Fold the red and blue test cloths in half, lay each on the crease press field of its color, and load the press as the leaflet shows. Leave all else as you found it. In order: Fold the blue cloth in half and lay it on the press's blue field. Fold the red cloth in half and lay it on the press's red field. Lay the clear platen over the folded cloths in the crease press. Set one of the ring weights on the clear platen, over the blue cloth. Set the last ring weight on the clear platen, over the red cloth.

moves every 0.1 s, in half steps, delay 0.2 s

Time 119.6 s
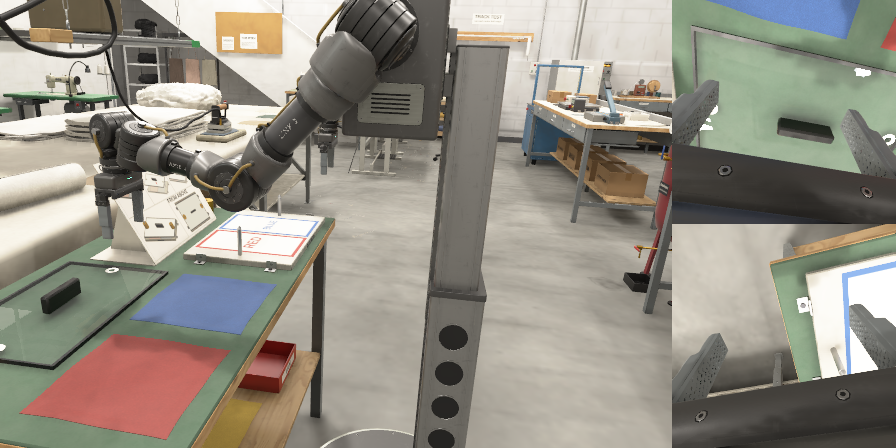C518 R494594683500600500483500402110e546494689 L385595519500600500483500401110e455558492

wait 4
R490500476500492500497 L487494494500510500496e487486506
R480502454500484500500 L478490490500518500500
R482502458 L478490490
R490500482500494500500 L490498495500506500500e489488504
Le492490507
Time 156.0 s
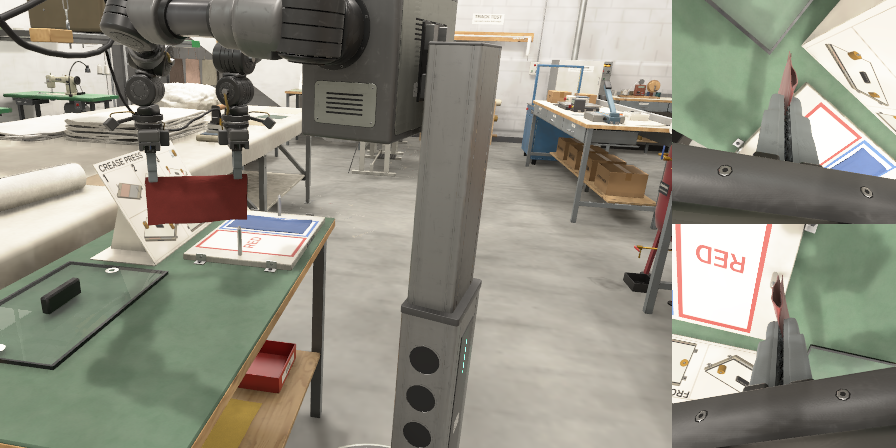C518 R441577580500600500527500404003e473482628 L391577566501600500473500596003e406485514

B499500461
L499500496 B500500470
R499498496 B501500480
R497500497 L497500497 B500500490
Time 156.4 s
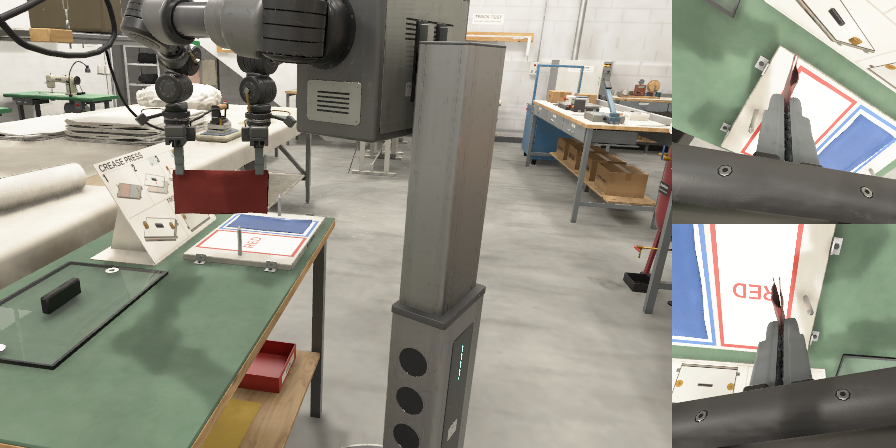C518 R452577592500600500514500401003e488482634 L401577585500600500487500599003e407485529

L496500496 B503500490
B508500477
L500500500 B515499458
R502502507 L502502510 B519499443
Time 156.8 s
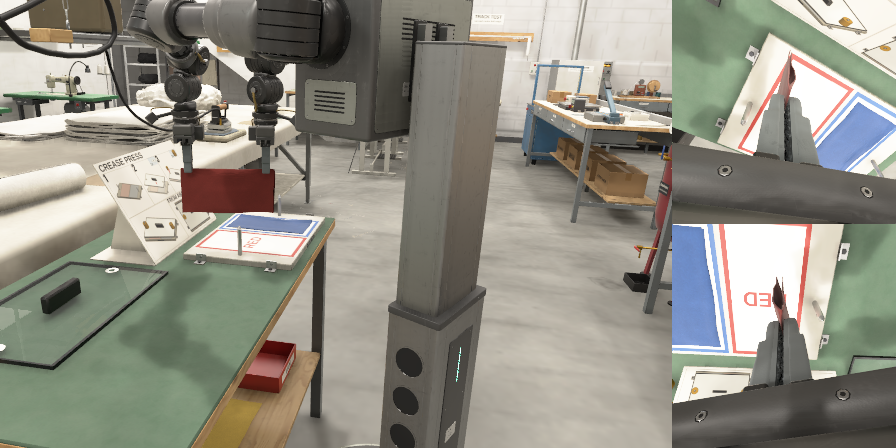C518 R454577595500600500510500400003e492482637 L403577590500600500491500600003e407485535

B522498436
B523498434
B521499440
B517499452
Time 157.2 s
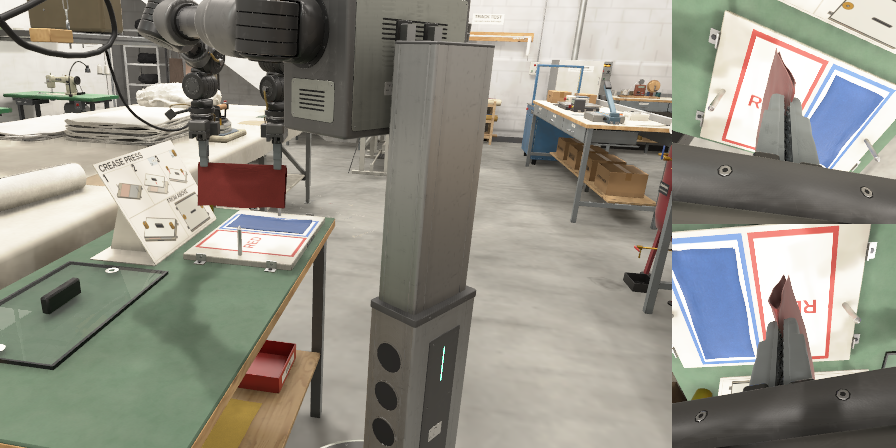C518 R463577614500600500493500400003e509482648 L412577617501600500507500600003e407485563

R499496490500500500500 B511499467
B505500484
R498498495 L496498494
hold
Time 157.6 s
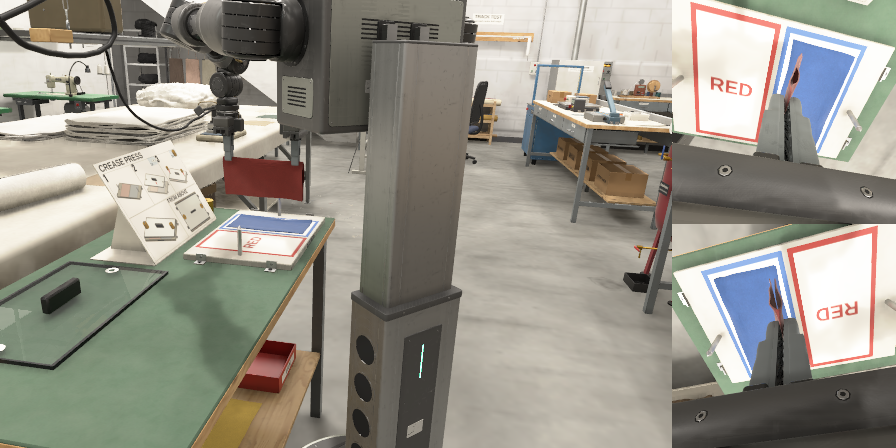C518 R472577626500600500481500402003e520482653 L422577635500600500520500598003e410485580

hold
L500500500
hold
hold
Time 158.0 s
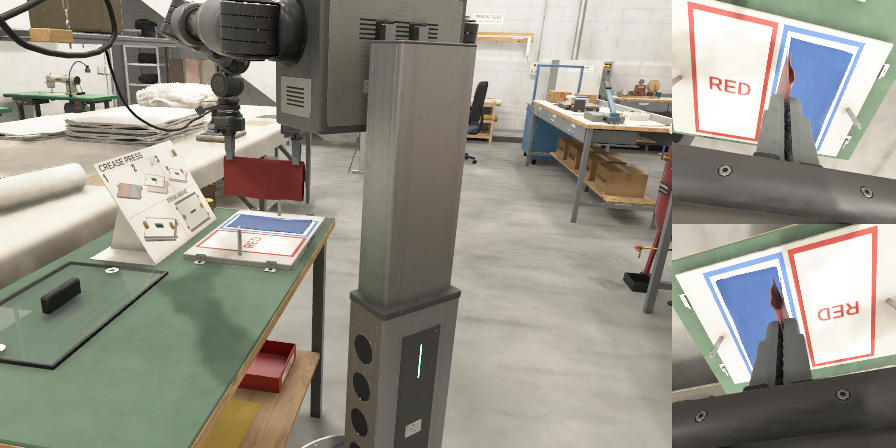C518 R472577625500600500481500402003e519482653 L421577634501600500520500598003e409485579

hold
hold
hold
hold
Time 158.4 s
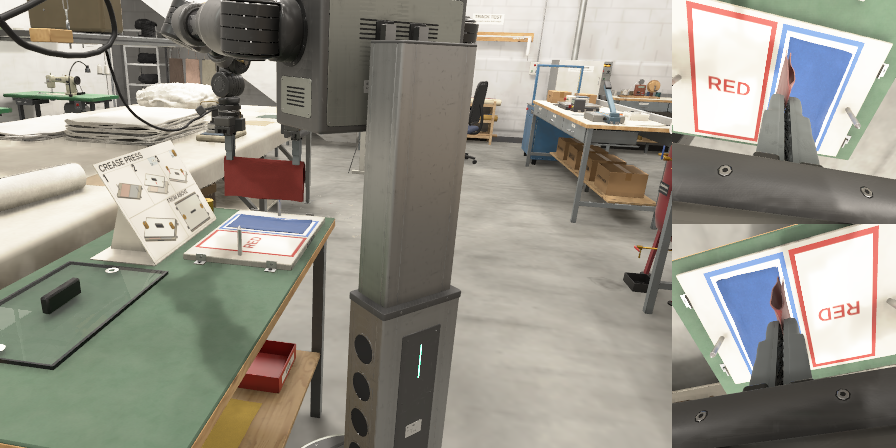C518 R472577625500600500481500402003e519482653 L421577635501600500520500598003e409485579

hold
hold
hold
hold
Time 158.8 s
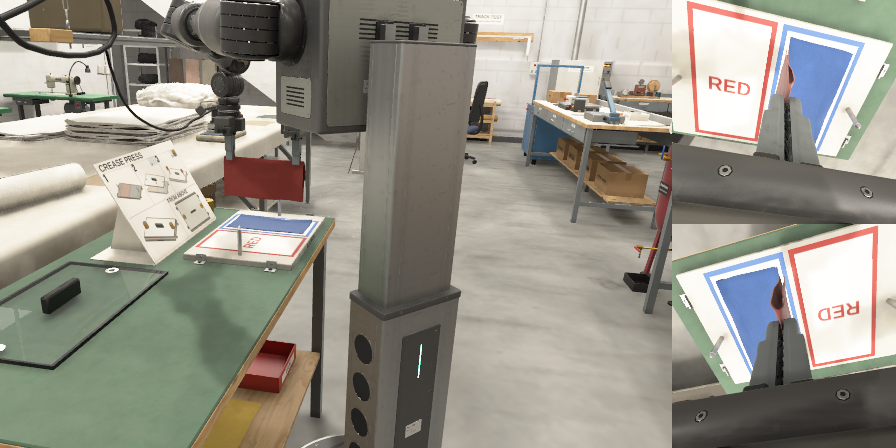C518 R472577625500600500481500402003e519482653 L421577635501600500520500598003e409485579

hold
hold
hold
hold
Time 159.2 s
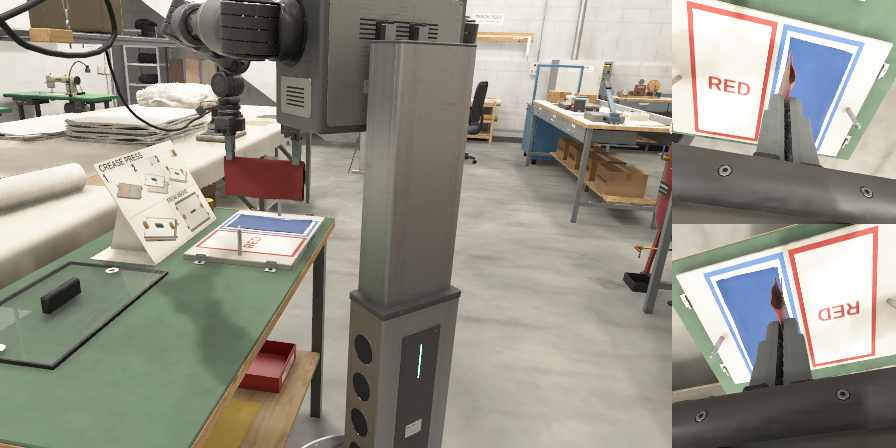C518 R472577625500600500481500402003e519482653 L421577635501600500520500598003e409485579

hold
hold
hold
hold
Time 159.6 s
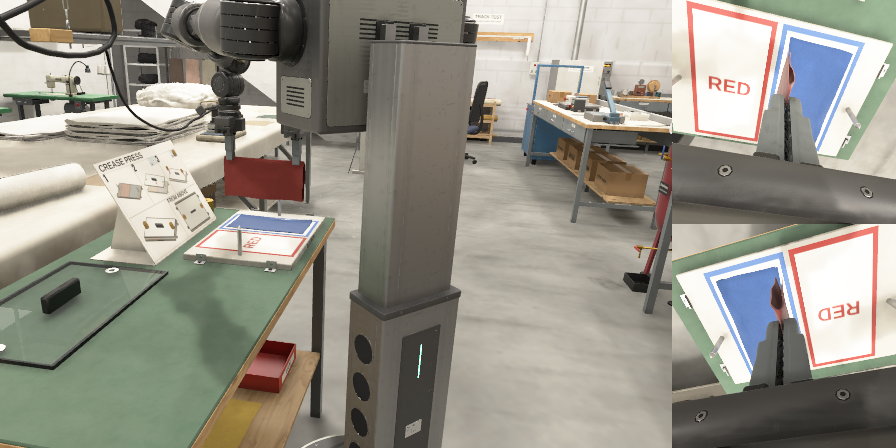C518 R472577625500600500481500402003e519482653 L421577635501600500520500598003e409485579

hold
hold
hold
hold
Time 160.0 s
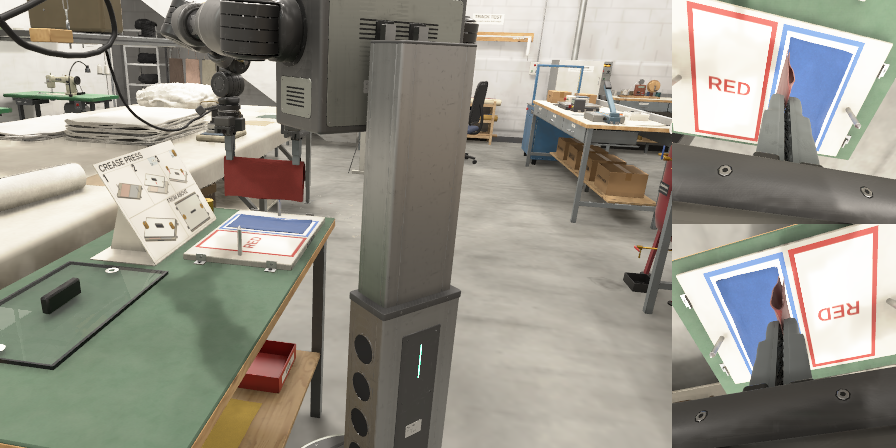C518 R472577625500600500481500402003e519482653 L421577635501600500520500598003e409485579

hold
hold
hold
hold
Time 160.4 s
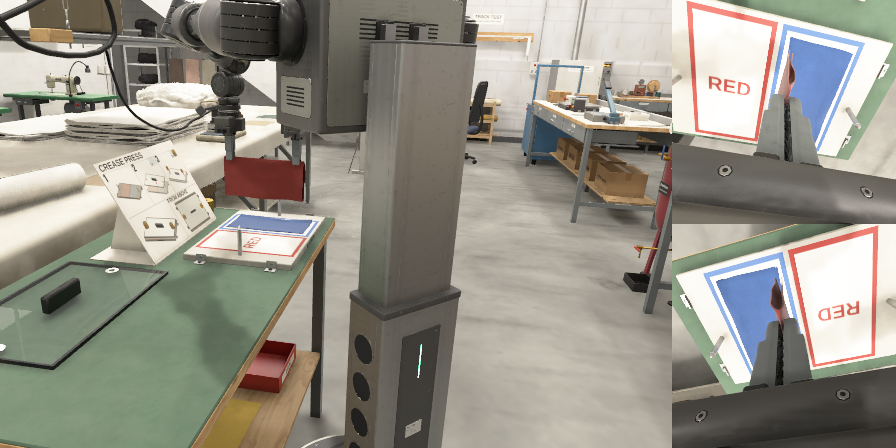C518 R472577625500600500481500402003e519482653 L421577635501600500520500598003e409485579

hold
hold
hold
hold
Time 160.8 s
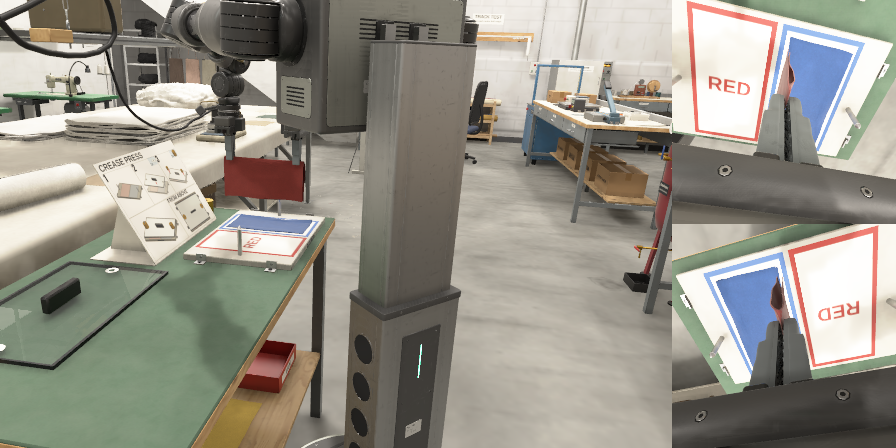C518 R472577625500600500481500402003e519482653 L421577635501600500520500598003e409485579

R499520497 L499520497
R499540497 L498540495
R498562495500498500500 L497562492500498500500
R495568493 L495568493
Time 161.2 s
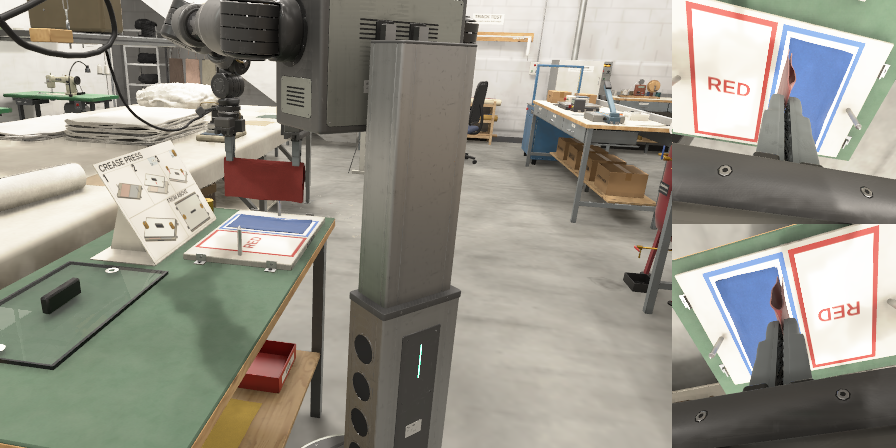C518 R472581625500600500481500402003e519485653 L421581634501600500520500598003e409488579

R495576487 L494578486
R494580480 L494580480502498501500
R494576471500498500500e474556476 L494576471
R493568463e471550473 L493568463
